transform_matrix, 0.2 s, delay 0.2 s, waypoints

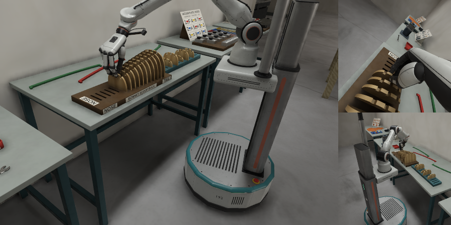R 659 405 922, -1 2 -100, 22 97 2, 2, tips 21 55 176, 33 78 178, 9 78 177, -14 61 80, -31 59 72. Base. Camera 14 1387 1381, 28 -81 -51, -93 -36 6
matrix: -0.975 0.224 -0.010 0.659 0.224 0.974 0.019 0.405 0.014 0.017 -1.000 0.922; gripper: 0.002; thumb: 0.021 0.055 0.176; index: 0.033 0.078 0.178; middle: 0.009 0.078 0.177; ring: -0.014 0.061 0.080; little: -0.031 0.059 0.072
base: 0.000 0.000 0.000

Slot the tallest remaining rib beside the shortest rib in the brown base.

matrix: -0.974 0.225 -0.004 0.658 0.225 0.974 0.025 0.405 0.010 0.024 -1.000 0.922; gripper: 0.007; thumb: 0.021 0.052 0.177; index: 0.033 0.082 0.178; middle: 0.009 0.081 0.178; ring: -0.013 0.061 0.080; little: -0.030 0.059 0.073
